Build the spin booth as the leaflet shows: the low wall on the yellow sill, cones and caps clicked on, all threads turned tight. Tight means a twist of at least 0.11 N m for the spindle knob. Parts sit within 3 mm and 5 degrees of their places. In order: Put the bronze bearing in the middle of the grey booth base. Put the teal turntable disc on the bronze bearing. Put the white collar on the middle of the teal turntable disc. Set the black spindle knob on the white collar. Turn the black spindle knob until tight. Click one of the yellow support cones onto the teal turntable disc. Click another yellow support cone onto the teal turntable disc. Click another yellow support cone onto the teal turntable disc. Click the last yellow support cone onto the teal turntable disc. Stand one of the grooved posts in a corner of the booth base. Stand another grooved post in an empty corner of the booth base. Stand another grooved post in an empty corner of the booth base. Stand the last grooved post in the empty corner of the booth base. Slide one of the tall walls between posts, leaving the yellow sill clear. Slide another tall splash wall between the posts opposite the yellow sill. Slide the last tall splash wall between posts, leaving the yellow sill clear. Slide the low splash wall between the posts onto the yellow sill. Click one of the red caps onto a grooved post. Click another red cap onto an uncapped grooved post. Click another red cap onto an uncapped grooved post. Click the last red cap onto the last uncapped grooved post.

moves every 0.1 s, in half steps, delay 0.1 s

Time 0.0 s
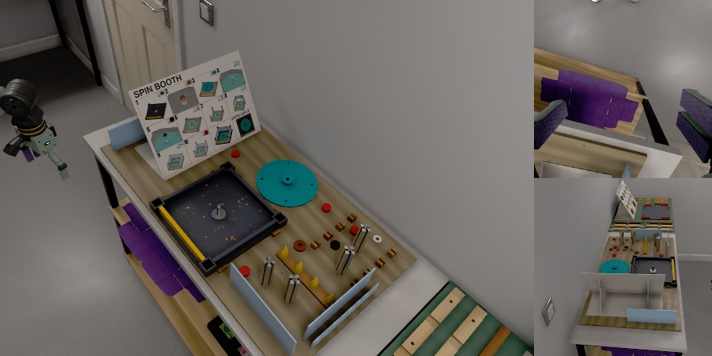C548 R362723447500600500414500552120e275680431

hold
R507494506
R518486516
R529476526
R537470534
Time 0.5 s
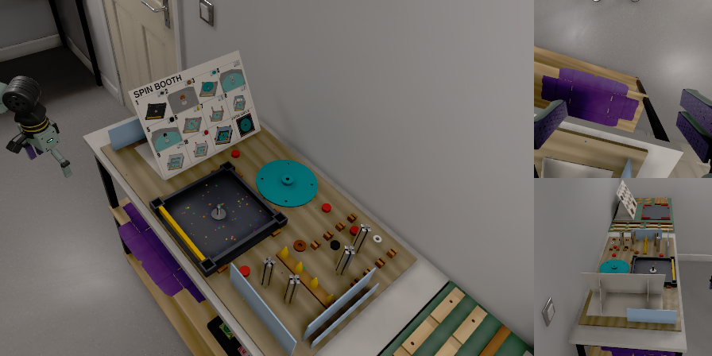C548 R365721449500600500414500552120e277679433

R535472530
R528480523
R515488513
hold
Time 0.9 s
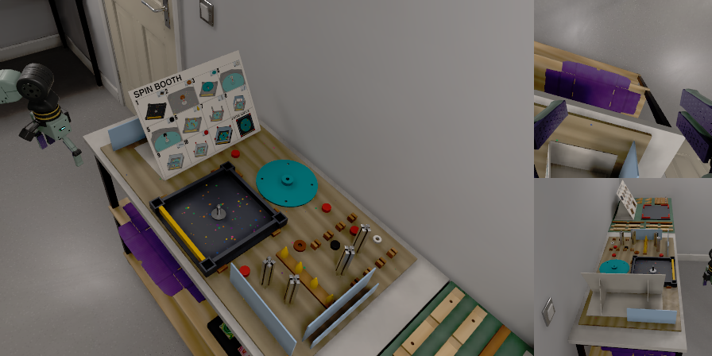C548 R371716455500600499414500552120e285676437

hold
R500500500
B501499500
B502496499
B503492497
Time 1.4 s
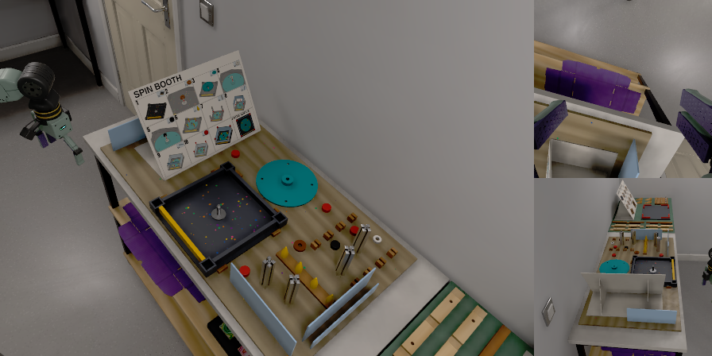C548 R372715455500600500414500552120e285675438

B505489495
B507485494
B509481492
B511477491
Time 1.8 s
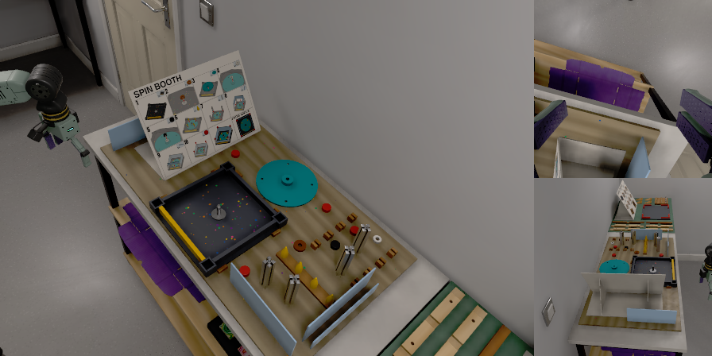C548 R378715454500600500415500553120e292675437

B513474490
B514472489
B515468487
B516466486
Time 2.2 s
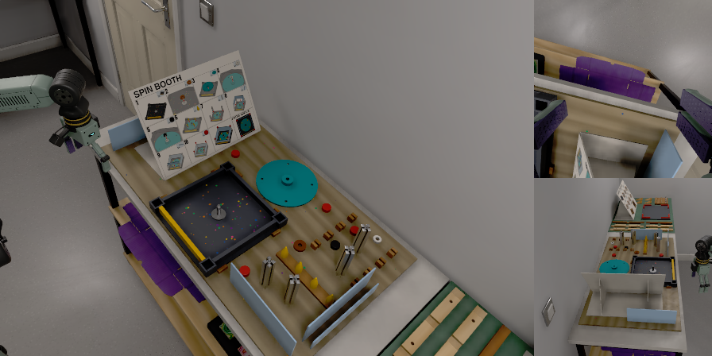C548 R394715450500600500417500555120e307675437

B517463485
B518461485
B519459484
B520457483
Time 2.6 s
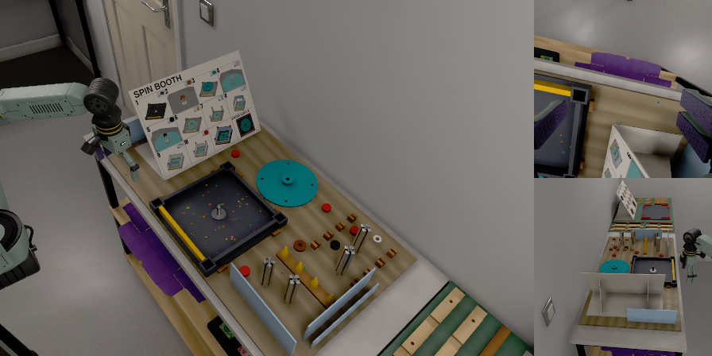C548 R416715444500600500419500559120e329675435

B521457483
B522455482
B521455482
B521453481
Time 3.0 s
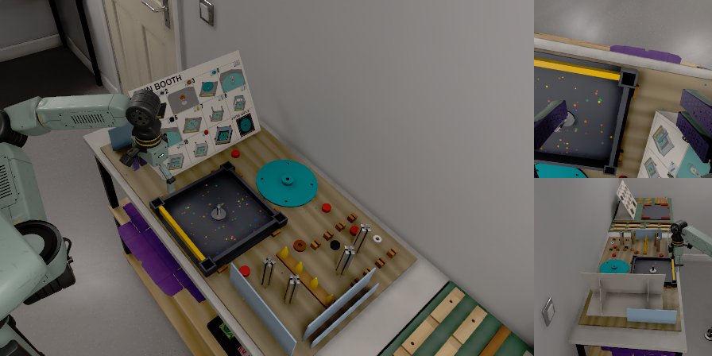C548 R443715436500600500422500563120e355675431

B521454482
B521454482
B521456483
B520457483
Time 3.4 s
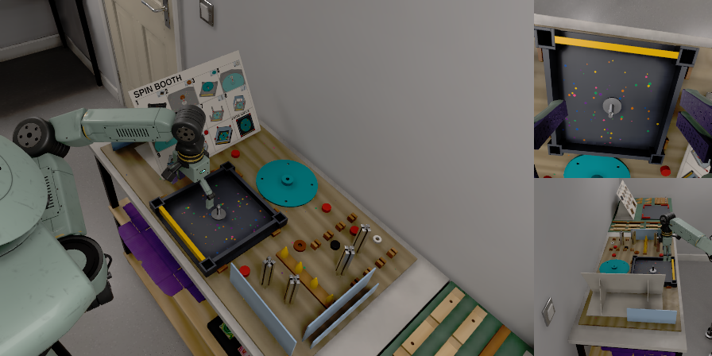C548 R471715426500600500426500567120e382675426

B520458483
B519459484
B518461485
B517464486
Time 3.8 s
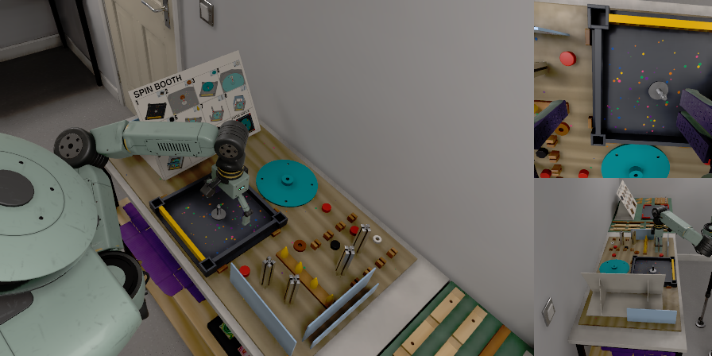C548 R495715415500600500429500571120e408675419

B516467486
B515469487
B513472488
B512475490
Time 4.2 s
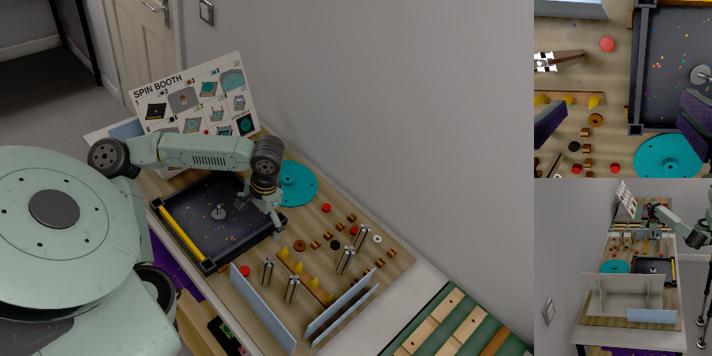C548 R515715406500600500432500574120e428675414

R498500501 B510478492
B509482493
B507486494
B505489496
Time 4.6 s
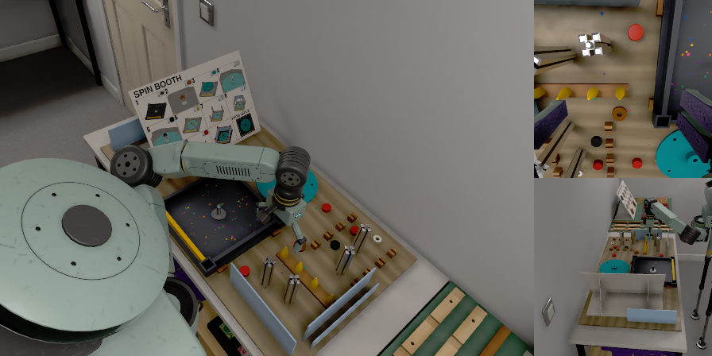C548 R528715399500600500434500575120e440675409

B503493497
hold
hold
hold
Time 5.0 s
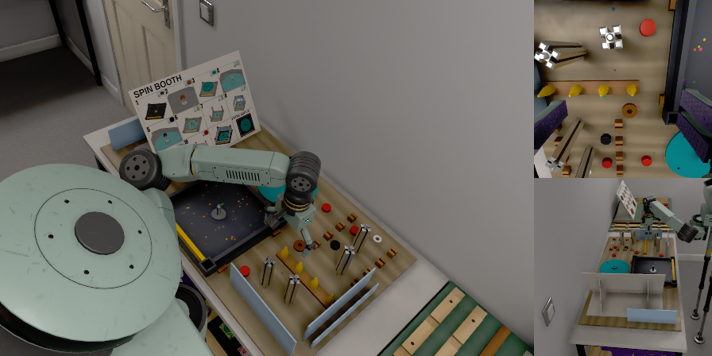C548 R532715397500600500435500576120e445675408

hold
hold
R507504510500506500500
R515508519500512500460
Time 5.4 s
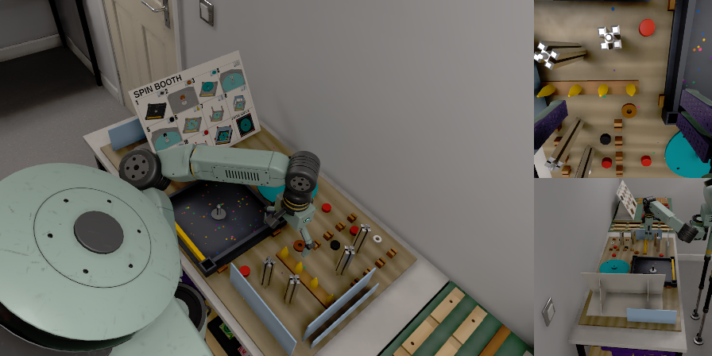C548 R532715397500600500435500576120e445675408

R527514532500520500460
R536522541500526500460
R539536548500530500460
R540546550502530499460
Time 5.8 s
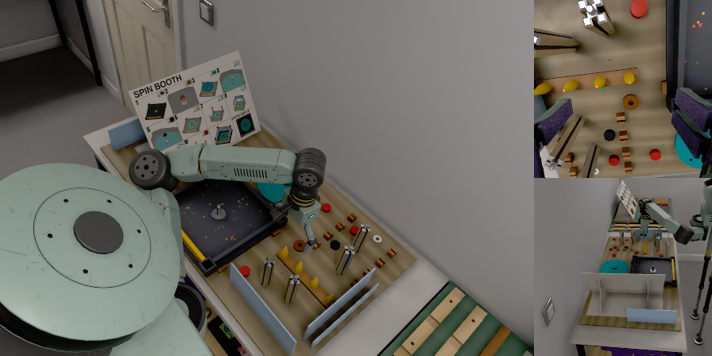C548 R537718403500600499446501584107e450679411

R537562545502530499460
R529572535502526499465
R519570522502518499500e509532511
R510560513502512499500
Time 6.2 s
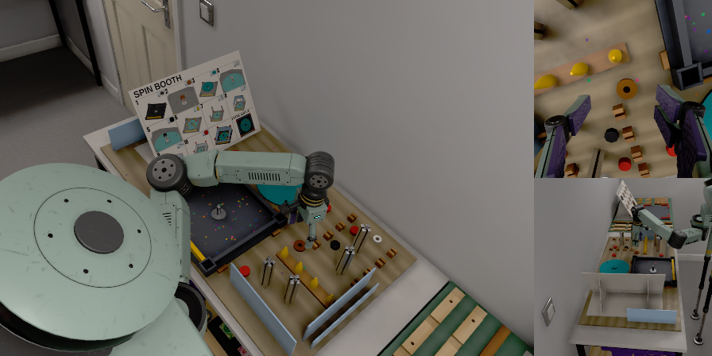C548 R545731412500600499465501594071e457689416

R504544505
R501530502502504499500
R500516500
hold
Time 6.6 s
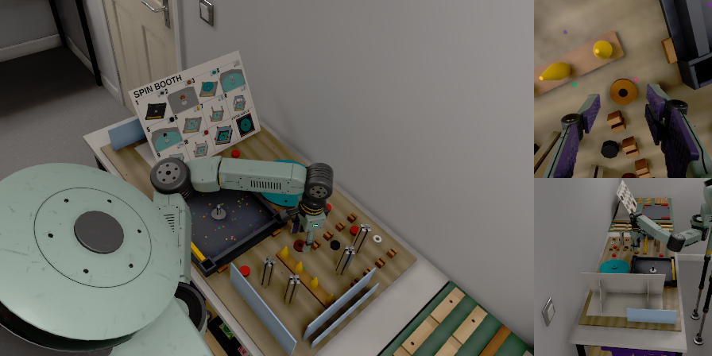C548 R546741414500600500471500596055e457693417

hold
hold
hold
R500514500
R500528500
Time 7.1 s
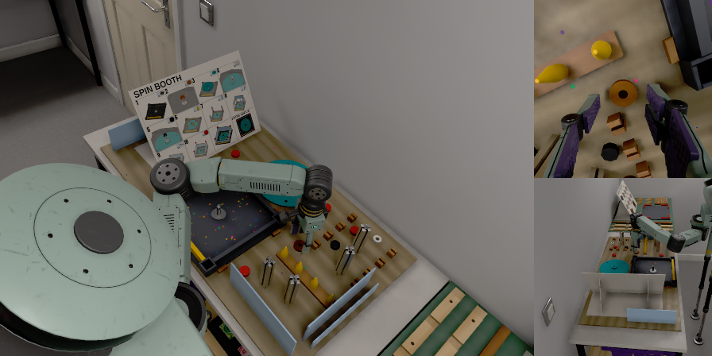C548 R546742414500600501471499596055e457693417

R500530500
R500522500
R500514500
hold
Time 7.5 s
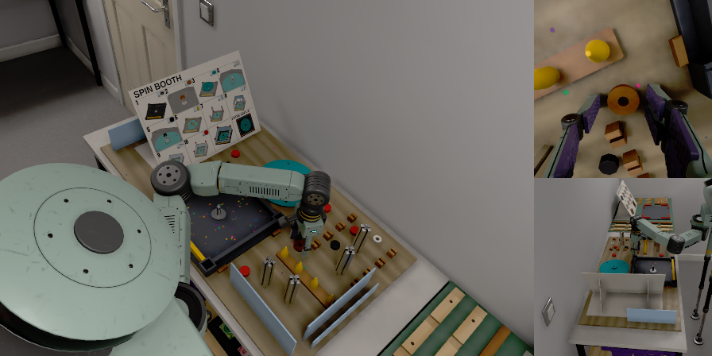C548 R546748414500600500471500596055e457696418

hold
hold
R500500500500500500471
hold
hold
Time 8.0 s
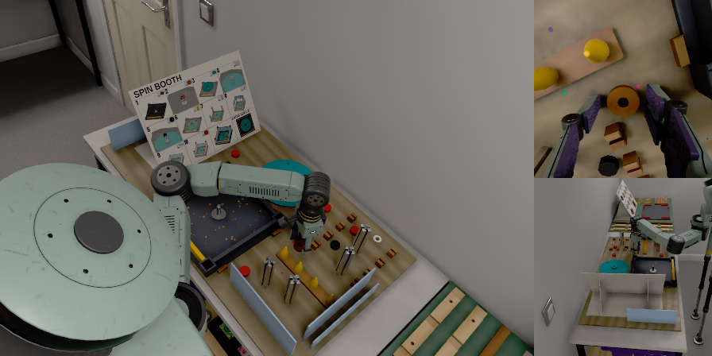C548 R546748414500600500471500596052e457696418

hold
hold
hold
hold
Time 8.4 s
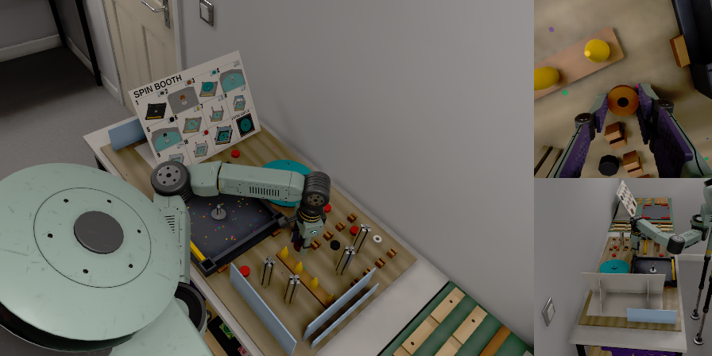C548 R546748414500600500471500596035e457696418

hold
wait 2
R500486500
R498470501500498500500
R498454501500490500500
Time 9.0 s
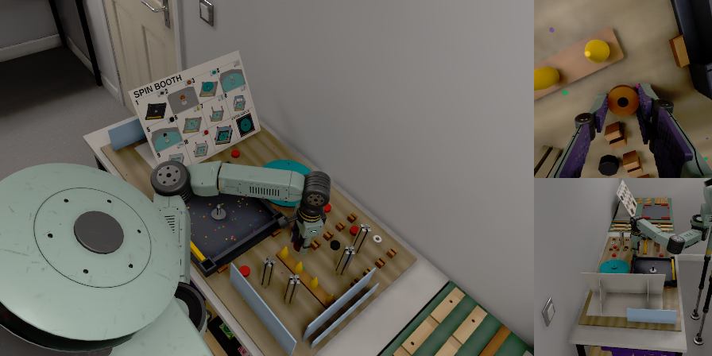C548 R546747414500600500471500596034e457696418

R496446502500480500500
R487454506500460500500
R479470507500440500500
R473482508499430498500
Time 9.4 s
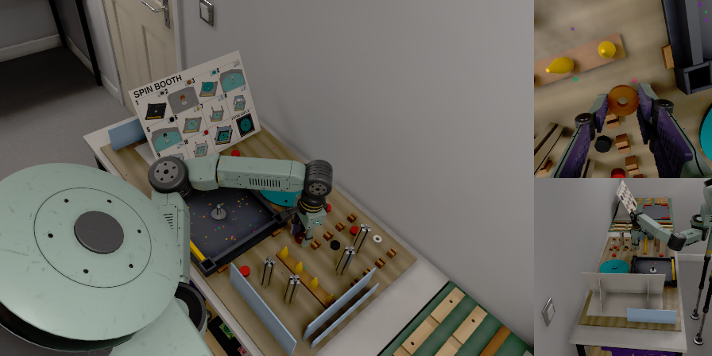C548 R545737415500600501456499590034e456690416

R471488509500428500500
R472490510498428501500
R472492510498424501500
R470494511500424500500e469470479
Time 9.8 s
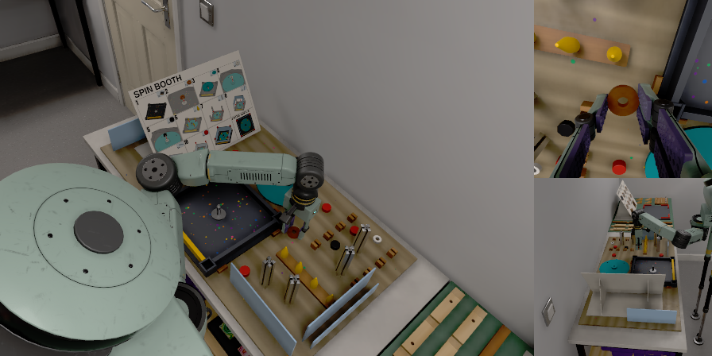C548 R539734417500600500417500555034e450685413

R470494511500428500500
R472494510500428500500
R472494510500426500500e473502493
R469494509500426500500e473508494
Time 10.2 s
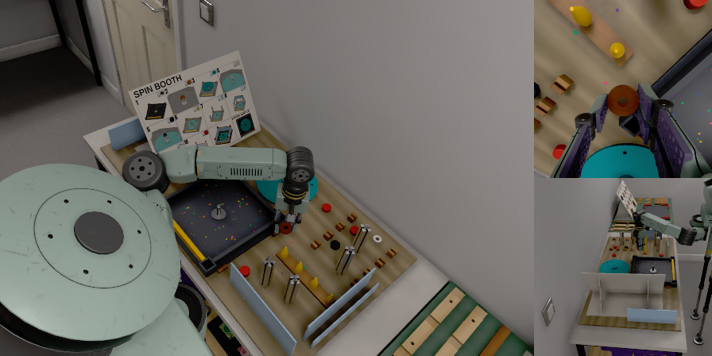C548 R533732419500600500400500503034e443679409

R469496509500426500500
R472496510500426500500e476496486
R472496510500424500500e476506491
R470496511500426500500e475498487
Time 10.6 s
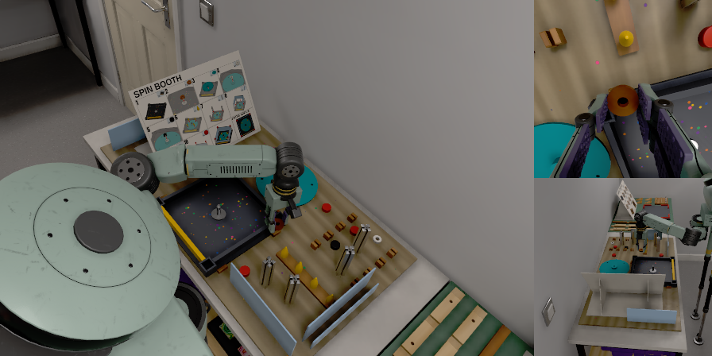C548 R527731421500600500413500451034e438680407

R471494509501428502500e477488484
R469494509501424502500e478504490
R472494510500426500500e476506491
R472496510500426500500
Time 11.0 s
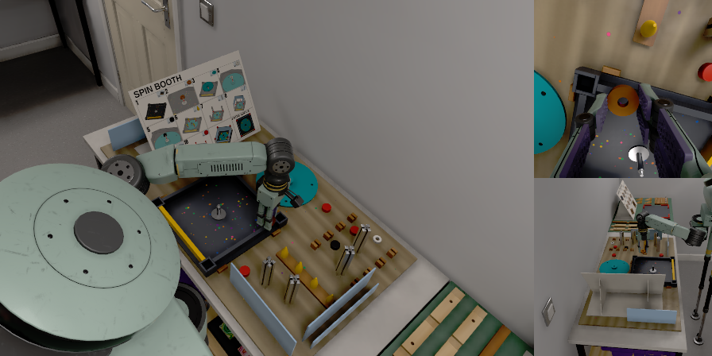C548 R520730423500600500452500412034e433680404

R471496509500426500500e477494484
R472496510500426500500e478508490
R471496513500426500500e478500486
R470494511500424500500e478488481
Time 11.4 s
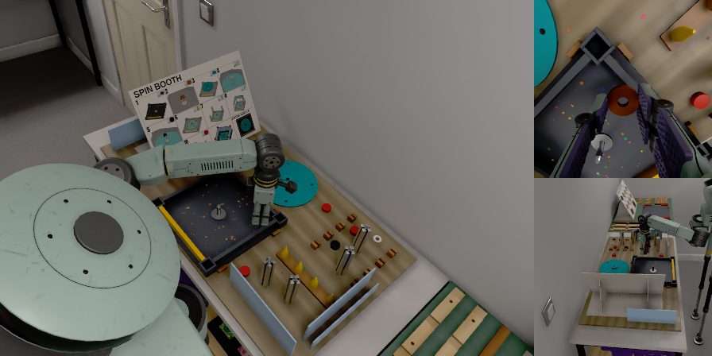C548 R514730425500600500505500400034e428680402

R471494509500428500500e479504487
R471494509500428500500e479504487
R470496511501426502500e480490480
R470494511501426502500e482494484
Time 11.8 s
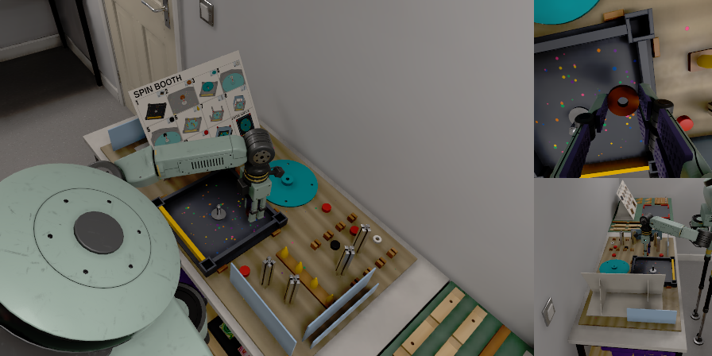C548 R508729428500600500557499418034e423680398

R472496510500426500500e483508490
R472496510500424500500e482498484
R470496511500426500500e484486479
R471494509500428500500e482504488
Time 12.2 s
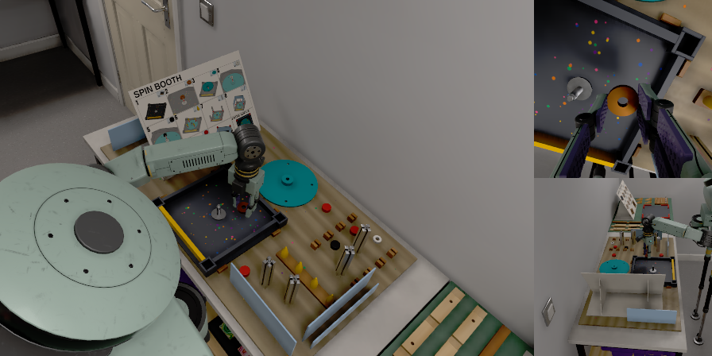C548 R502728430500600500592500461034e419679395

R469494509500426500500e482506488
R472496510500426500500e484496483
R472496510500426500500e485504487
R471496509500424500500e483504486
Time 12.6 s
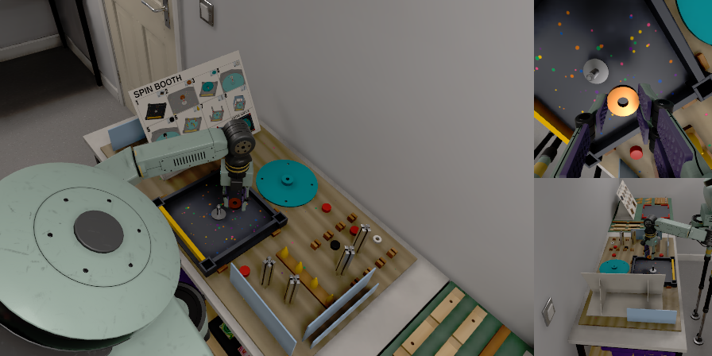C548 R495727433500600500599500513034e415678392

R470498511500424500500e486492482
R470500511501426502500e486496484
R474504510500430500500e485512491
R474508510500434500500e487508490
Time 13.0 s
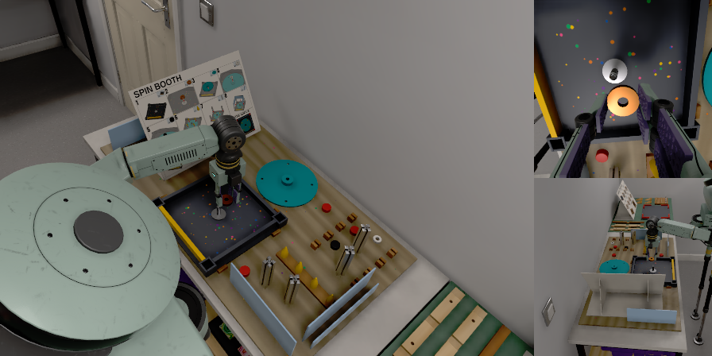C548 R489726435500600500578500563034e412678389

R479510507500444500500
R486514504501460502500
R492514501500474500500
R496510502500486500500
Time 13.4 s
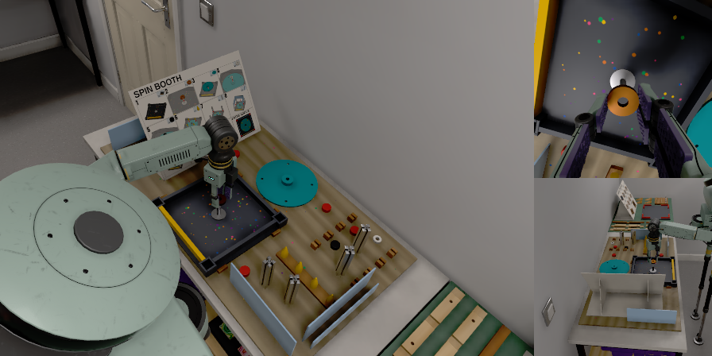C548 R485729436500600500545500589034e410678386

hold
hold
hold
R500510500
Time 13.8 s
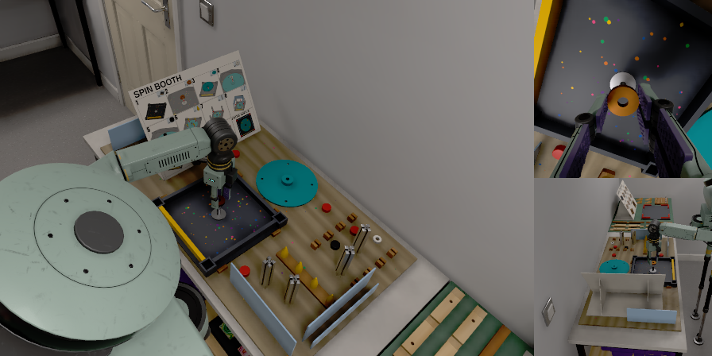C548 R484730437500600500539500592034e410678386

R502520499
R501522497
R499518498
R500516500
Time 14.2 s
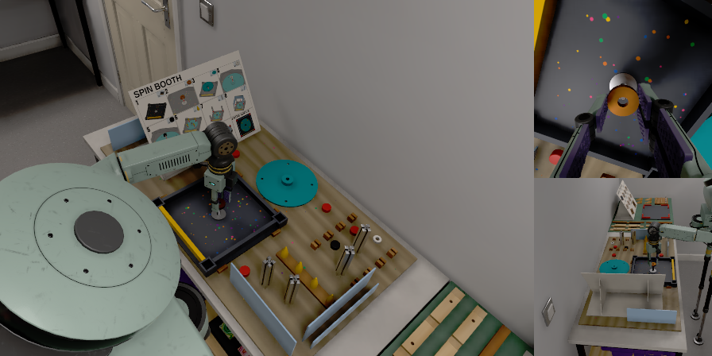C548 R484734436500600500540500592034e409679386

R501514502
R500518500
R500524500
R500530500
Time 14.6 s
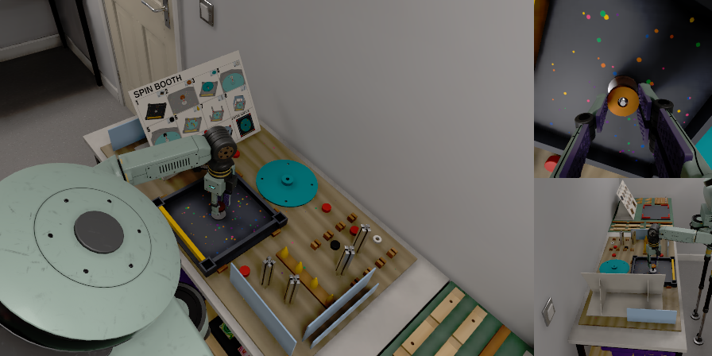C548 R484737436500600500540500592034e409681387

R500534500
R500528500
R499520498
R500510500
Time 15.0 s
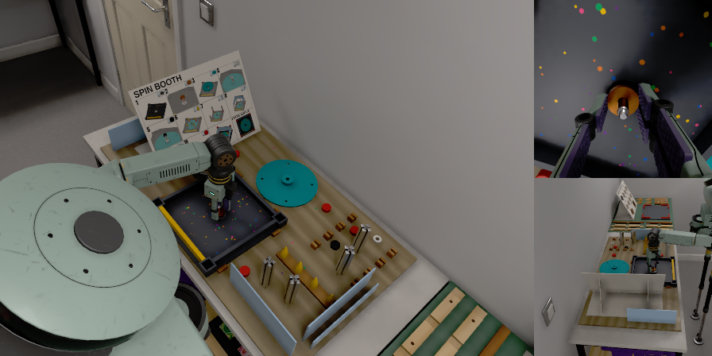C548 R484744436500600500540500592034e408684387

hold
hold
R500502500500500500517
hold
hold
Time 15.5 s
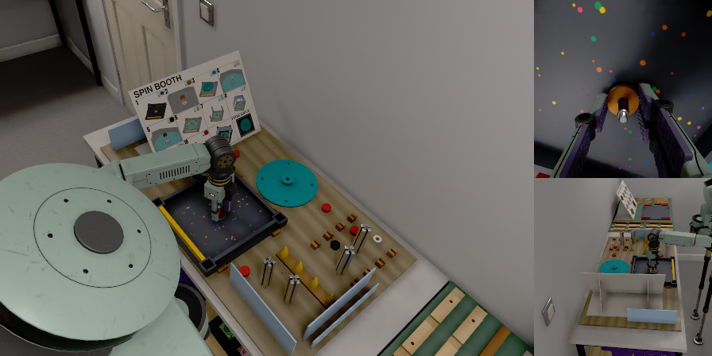C548 R484745436500600500540500592035e408684387

hold
hold
hold
hold
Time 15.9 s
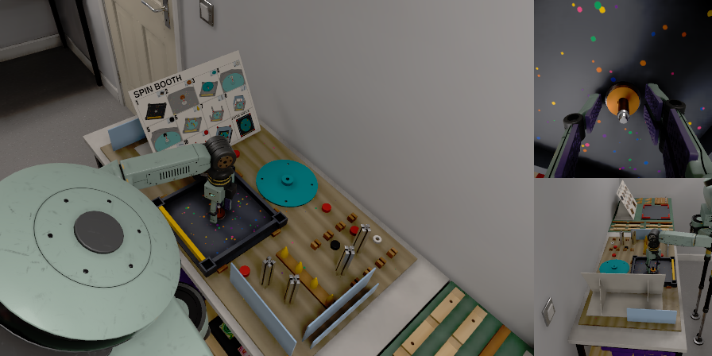C548 R484745436500600500540500592051e408684388

hold
R500478500
R503454501500500500505
R507430506500504500500
R514418511500506500500
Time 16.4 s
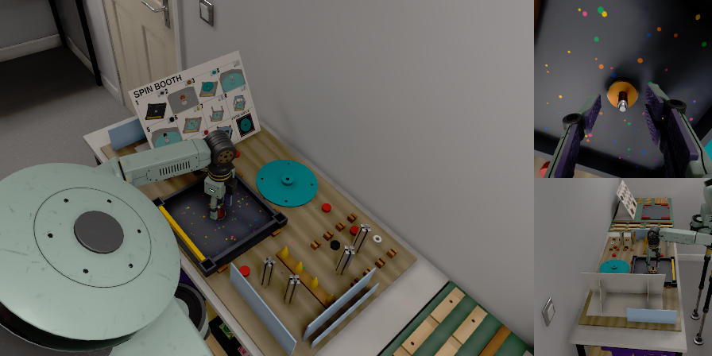C548 R485738436500600500540500592055e409682387

R529426522500510500500
R546446534500512500500e546498545
R563476548500514500500e561514563
R577500560500518500500e576514567
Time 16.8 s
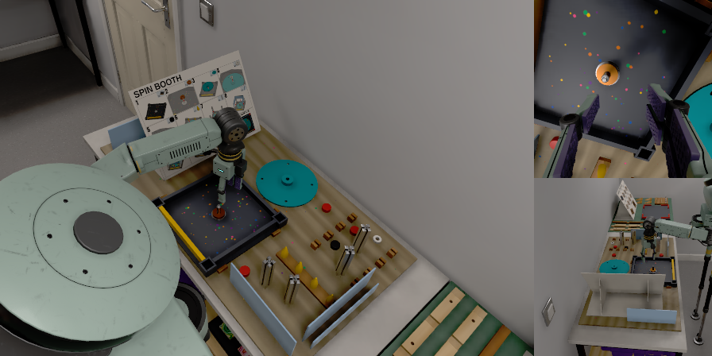C548 R492724442500600500547500588057e416677391

R586518565500520500500e584514565
R586528565500518500500e586518560
R587534566502520499500e589524557
R587534568503520501500e595526550
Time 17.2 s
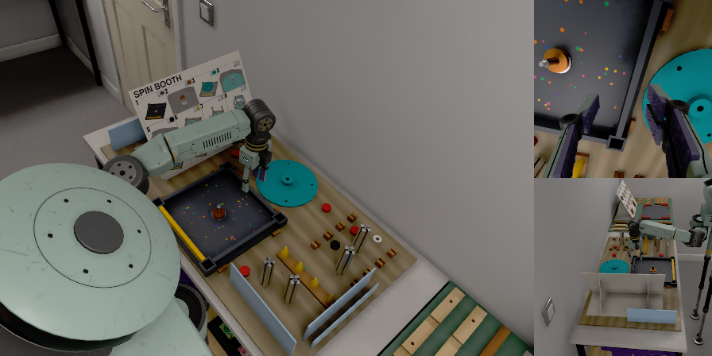C548 R510728456500600499559501581057e433681405

R587534566502518499500
R586534565502518499500
R577532560504518498500
R564526550504516500500
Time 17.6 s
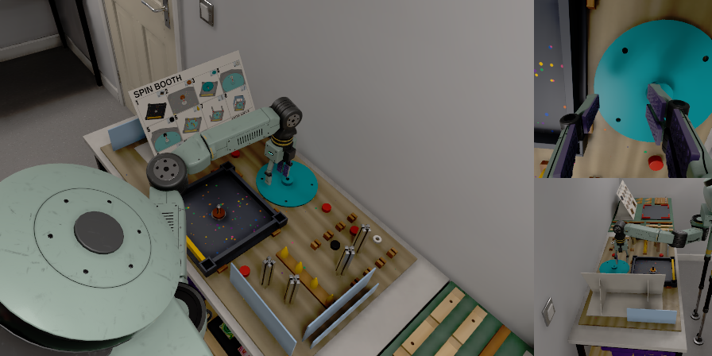C548 R529735469500600498569501572057e455686415

R547518536504512500500
R533514525502508499500
R515508515
hold
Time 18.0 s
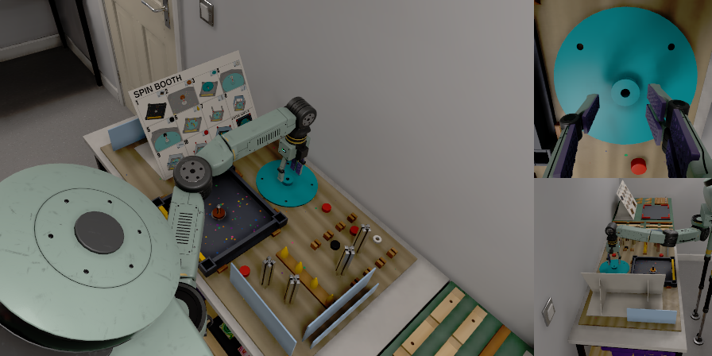C548 R538738476500600499575501566057e470690417

hold
hold
hold
R500518500
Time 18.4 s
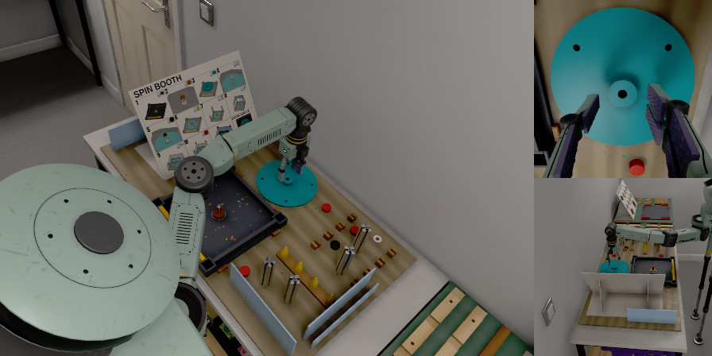C548 R538738476500600500575500566057e470690417

R499536498
R499540498
R500530500
R500516500
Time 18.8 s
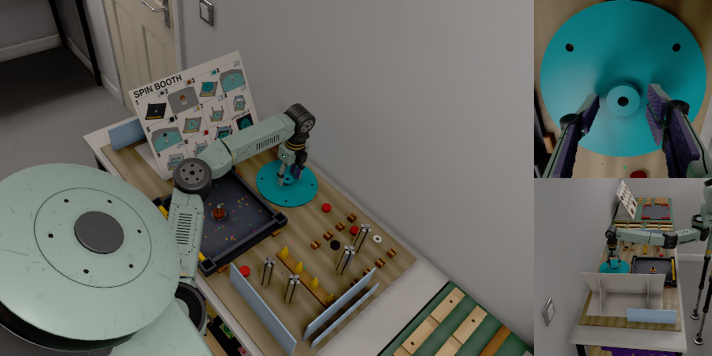C548 R538745476500600500575500566057e469693418

hold
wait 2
R500500500500500500471
hold
hold
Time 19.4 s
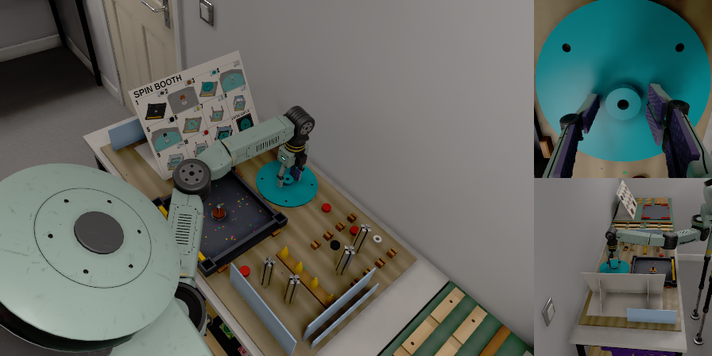C548 R538746476500600500575500566056e468694418

hold
hold
hold
hold
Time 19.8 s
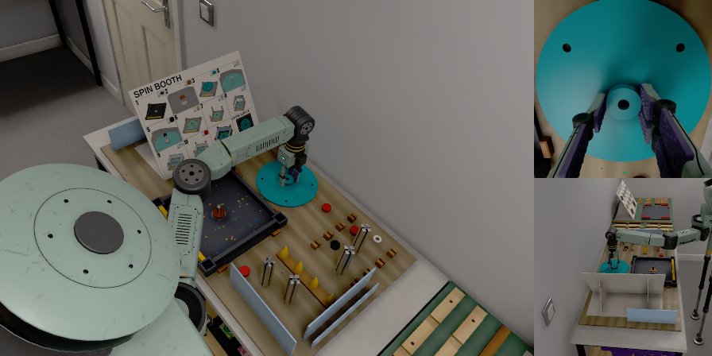C548 R538746476500600500575500566038e468694418

hold
hold
hold
R500486500
R500470500
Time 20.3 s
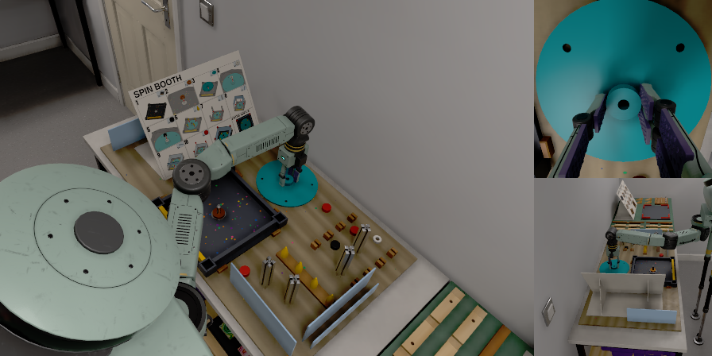C548 R538746476500600500575500566038e469694418

R494448496
R484434488
R463436471
R441446456
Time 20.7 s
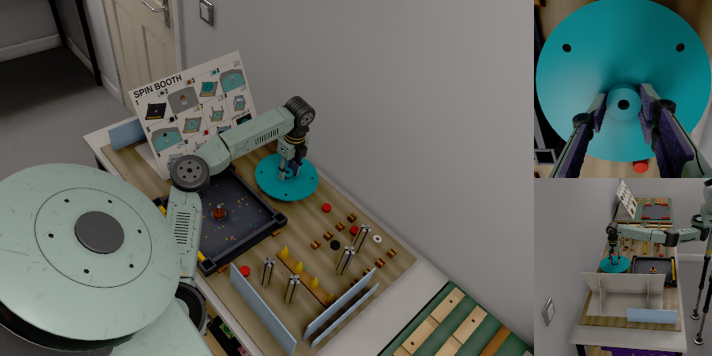C548 R535735474500600500575500566038e468689417

R425462444
R417474436
R413484434
R413486434e401494461
